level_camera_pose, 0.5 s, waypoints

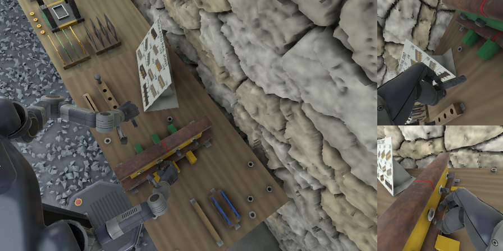R -46 1194 314, -40 71 59, 83 0 56, 10, tips 15 29 124, 15 65 125, 6 43 74, -10 40 66, -21 39 60. L -207 1118 534, -23 90 36, -83 1 -55, 1, tips 15 -37 124, 16 -61 125, 7 -45 63, -10 -43 56, -22 -42 51. Base. Camera 1286, 6 91 40, 100 -7 0
R489799329460571559583500556010t500500500i500500500m500500500r500500500l500500500 L448779383477590536417501445001t500500500i500500500m500500500r500500500l500500500 B500500500

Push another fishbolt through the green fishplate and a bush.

R489799328460571559583500556010 L466775362497600509417502444000t505462478i508540476l501500500
